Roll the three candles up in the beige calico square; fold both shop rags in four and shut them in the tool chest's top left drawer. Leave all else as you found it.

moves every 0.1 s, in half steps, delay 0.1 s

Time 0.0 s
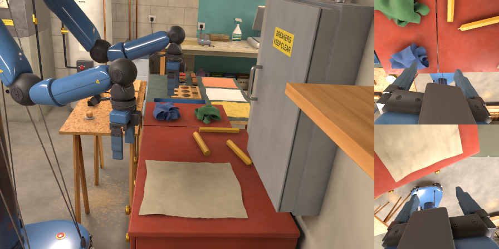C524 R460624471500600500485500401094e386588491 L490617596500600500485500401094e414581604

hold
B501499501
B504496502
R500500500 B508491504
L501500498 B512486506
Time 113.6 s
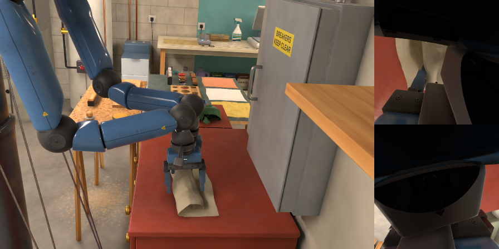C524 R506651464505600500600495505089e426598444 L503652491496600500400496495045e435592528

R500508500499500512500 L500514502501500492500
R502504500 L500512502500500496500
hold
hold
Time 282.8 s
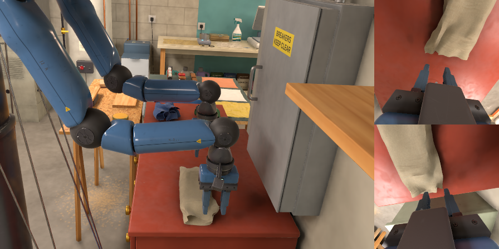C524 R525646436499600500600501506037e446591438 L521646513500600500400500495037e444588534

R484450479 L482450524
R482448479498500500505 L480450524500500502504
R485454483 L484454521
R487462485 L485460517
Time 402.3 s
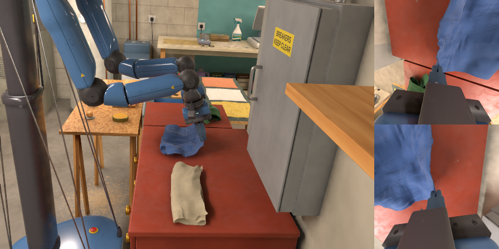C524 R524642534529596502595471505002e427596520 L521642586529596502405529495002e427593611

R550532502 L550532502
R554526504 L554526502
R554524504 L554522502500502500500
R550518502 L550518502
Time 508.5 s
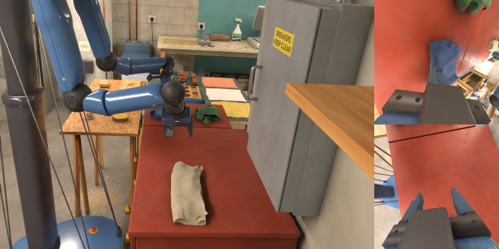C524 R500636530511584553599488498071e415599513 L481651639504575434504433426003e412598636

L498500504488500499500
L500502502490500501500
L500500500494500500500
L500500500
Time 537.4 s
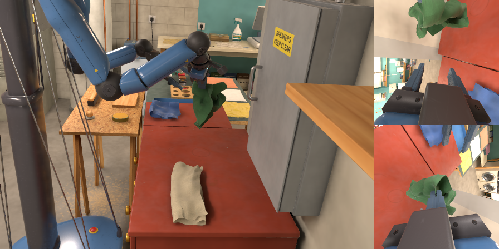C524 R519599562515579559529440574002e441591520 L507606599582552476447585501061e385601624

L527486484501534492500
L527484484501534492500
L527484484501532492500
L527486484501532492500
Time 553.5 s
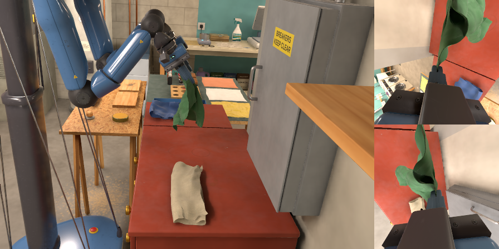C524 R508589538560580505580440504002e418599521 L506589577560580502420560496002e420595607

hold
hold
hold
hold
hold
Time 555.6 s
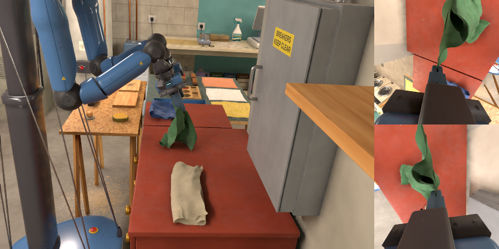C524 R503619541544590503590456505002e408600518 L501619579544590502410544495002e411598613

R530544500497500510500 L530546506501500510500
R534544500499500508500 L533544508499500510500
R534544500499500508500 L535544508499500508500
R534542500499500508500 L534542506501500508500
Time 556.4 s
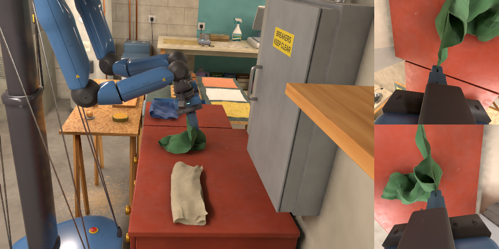C524 R516636542533594503594467505002e421598521 L514636581533595501406533495002e423595610

R542536497496500506500 L540536505500500506500
R542534499498500504500 L543534507500500506500
R542532499498502504500 L543532507500500506500
R544530499498502506500 L542530505500502506500
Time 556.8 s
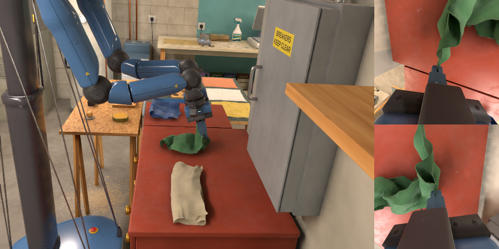C524 R526645543528596502596471505002e433594524 L524645581528596501404528494002e434589608

R546528497 L544528505
R542524497498500504500 L541524507500500504500
R536518499 L535518508
R526512498498500502500 L525512506500500502500
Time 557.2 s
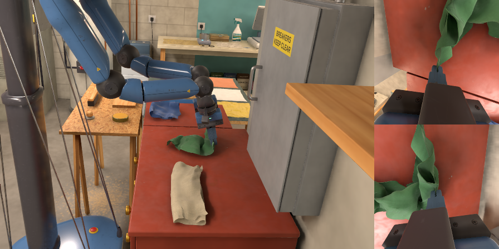C524 R534650543525597502597475505002e441590525 L533650581525597501403526495002e443584606

R514508497 L514508505500500502500
R506504498
L500502504
L498502504
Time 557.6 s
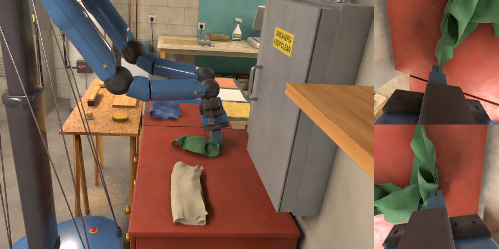C524 R539652543525597502597475505002e446587526 L537652582525597501403525494002e448580605

hold
hold
L500500500500500500500
hold
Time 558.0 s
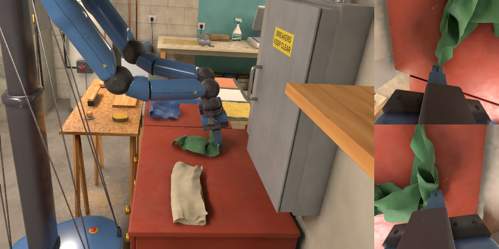C524 R539652543525597502597475505002e446587526 L537652582525597501403525494002e448580605

hold
hold
L498502504500500500510
L498502504500500502505
L498504506500502502510
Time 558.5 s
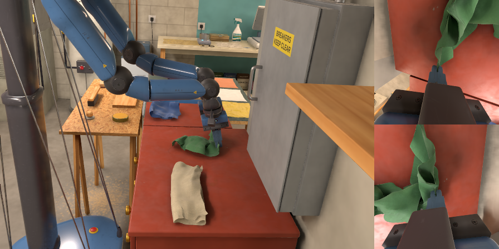C524 R538652543525597502597475505002e446587526 L537652581525597501403525494002e447580605

L498504504502502502500
L498502500500500502517
hold
L498496496500500500513
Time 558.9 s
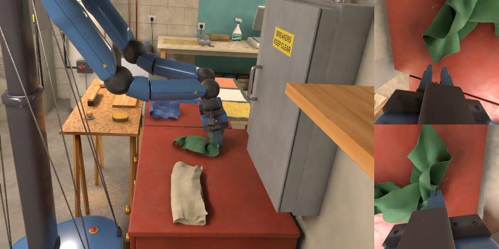C524 R539652543525597501597475505002e446587526 L537652582524597501403524494024e448579605

L496490496
L494480496500502500514
L488468495500502498500
L484460495500500498513
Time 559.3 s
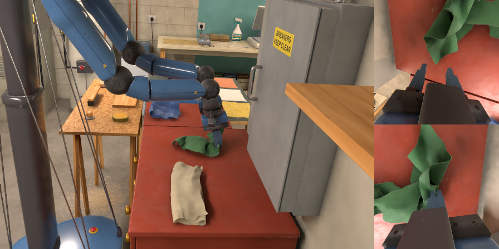C524 R539652543524597501597476505002e446587526 L535648581525597501403525495051e445581605

L477458494
L473456492500500498513
L469458492
L467460492500500500510
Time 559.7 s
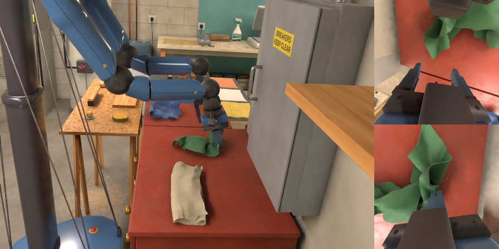C524 R538652543524597501597476505002e446587526 L530638579526596501404526495076e439586606

L471464492
L475468492500500502503
L481476493
L488486497
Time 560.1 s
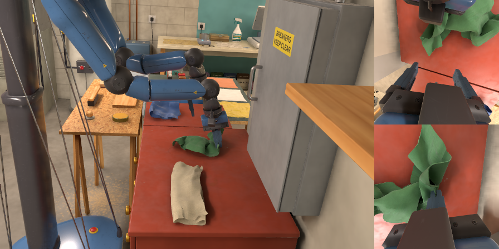C524 R538652543524597501597476505002e446587526 L525632578526597501404526495090e436588606

L494494498
hold
hold
L494500498
L488500495
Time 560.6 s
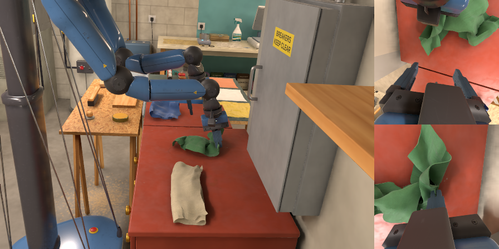C524 R538652543524597501597476505002e446587526 L523630577525597501403525495090e435588606

L477500488500500502500
L469500482500500504500
L462502479500500506500
L456504477500500506500
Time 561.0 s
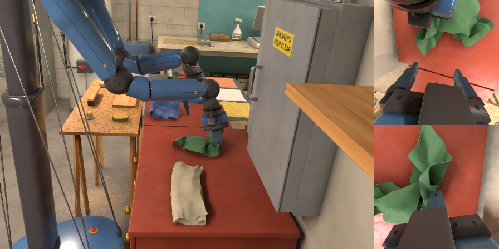C524 R538652543524597501597476505002e446587526 L518631574523597501403523495090e432590605

L454502475500500506500
L456502475498500506500
L460502479
L465502480500500504500
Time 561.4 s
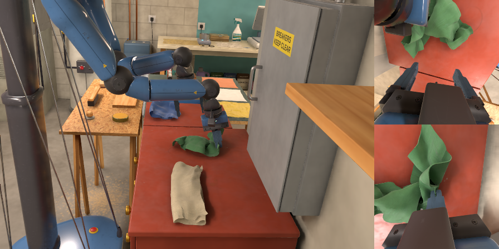C524 R538652543524597501597476505002e446587526 L508631569519598501402519495090e427592605

L475502486500500504500
L485500491
L494500496
hold
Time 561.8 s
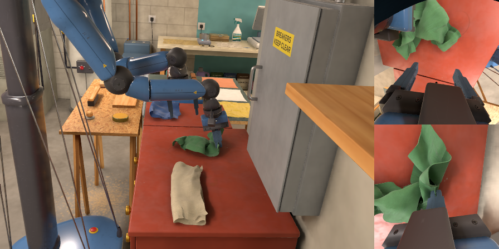C524 R538652543524597501597476505002e446587526 L503632567518598501402518495090e425592604

hold
R500500500502500500500 L502502500498500502497
L502504500496500500487
R500498500504500502500 L506506498490500501500
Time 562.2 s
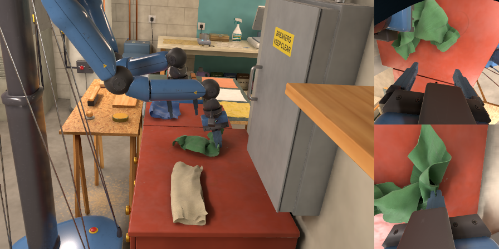C524 R539652543525597502597475505002e446587526 L504632566517599500402517495090e426592604

R500498500508500501500 L508510495486500501478
R500500500510500499500 L512512493484500499500
R500500500510500499500 L512516493482500499486
R500498500510500501500 L512516495480500499500
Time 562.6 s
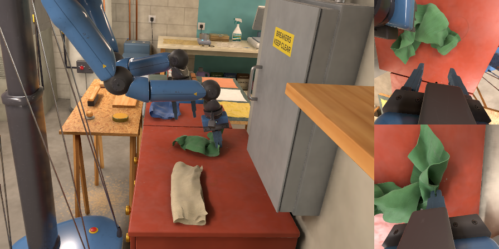C524 R539652543524597507597476504002e446587524 L505634565517598491402516493063e426593606

R500498500510500501500 L512516495480500499485
R500498500510500501500 L514514493480500501500
R500498500510500501500 L514514493480500501486
R500498500510500499500 L514514495482500499500
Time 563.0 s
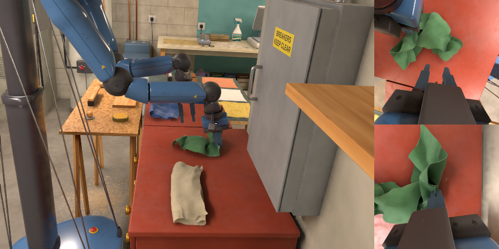C524 R539652543523596515597476502002e446587522 L509638564516595475402514490028e426593609

R500498500510500499500 L512516495482502499488
R498498500510500501500 L512514493480502499500
R498498500510500501500 L512514493482500499491
R500498500508500499500 L509518491486500499500
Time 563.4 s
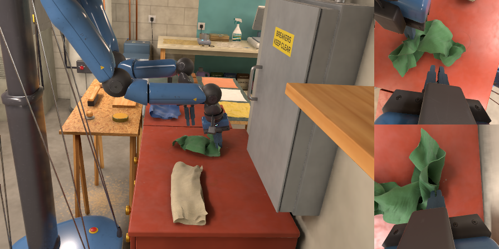C524 R538652543523595523597476500002e446588521 L511642562516591461401513489003e427593611

R500500500506500500500 L509520487488500501500
L507522485
R500500498502500500500 L505526484498500500500
L503528480
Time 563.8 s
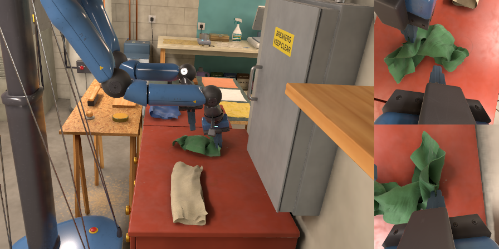C524 R538652543523594526597476499002e446588520 L513646560516588455401512488000e428593611

L502524478
L502520476
L502518474
L502512474
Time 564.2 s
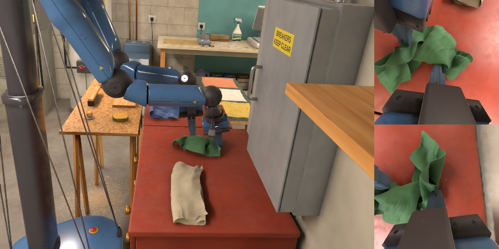C524 R539652543523594526597476499002e446588520 L514651555516588455401512488000e430592609

L502506476
L501504482
L501502488
hold
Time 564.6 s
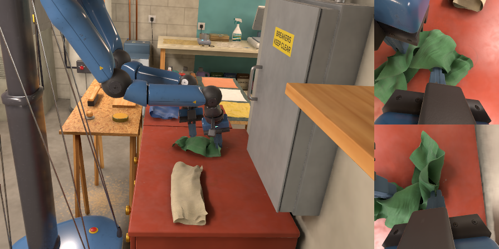C524 R539652543523594526597476499002e446588520 L514654550516588455401512488000e432590607

hold
hold
L500500500
L500504500
L500506500
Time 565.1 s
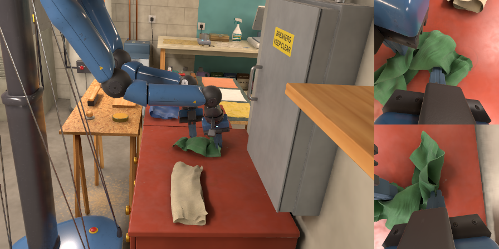C524 R539652543523594526597476499002e446588520 L514654549516588455401512488000e432590606

L500506500
L500506500
L498508500
hold
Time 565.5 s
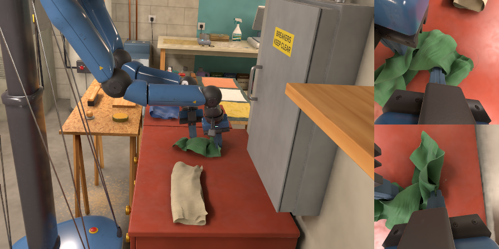C524 R538652543523594526597476499002e446588520 L515655549516588455401512488000e433590606

L498508500500500500500
hold
L498510500
L496510504
L493508513
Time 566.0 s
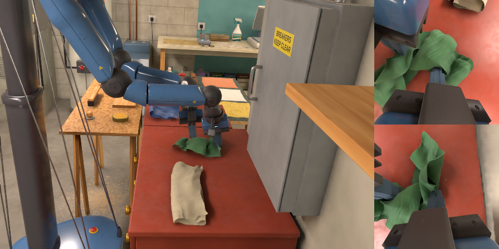C524 R538651543523594526597476499002e446588520 L514655549517587454402513488000e432590606

L491508519
L491508521
L489508521
L487510521
